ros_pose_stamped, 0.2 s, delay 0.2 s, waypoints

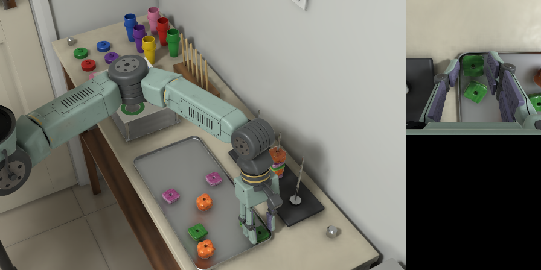R 756 -205 36, 4 -24 -97, -98 -18 0, 44. Base. Camera 421 -857 1049, 21 68 -70, 95 -30 -1
pose: {position: {x: 0.7563, y: -0.2045, z: 0.0362}, orientation: {x: 0.762, y: -0.636, z: 0.093, w: 0.078}}
gripper: {position: 0.0443}
base: {forward: 0.0000, left: 0.0000, turn_left: 0.000}

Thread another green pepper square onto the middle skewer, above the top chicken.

pose: {position: {x: 0.7552, y: -0.2049, z: 0.0332}, orientation: {x: 0.761, y: -0.637, z: 0.092, w: 0.081}}
base: {forward: -0.0001, left: 0.0001, turn_left: 0.000}
